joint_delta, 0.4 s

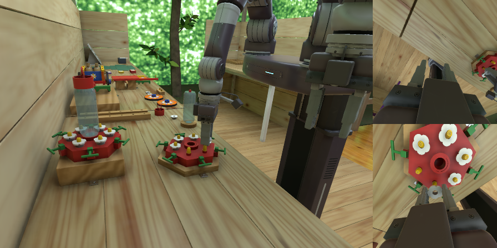R joints -44 42 41 71 0 25 71, 358 103 99, 0 0 -100, -45 -89 0, 36. L joints 53 14 17 125 0 23 -18, 237 423 267, 0 1 -100, 57 -82 0, 44. Torso joints 829. Base. Camera 564 734 405, -20 -91 -37, -98 20 4

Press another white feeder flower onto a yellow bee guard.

R502527499482500492498490 B500500500
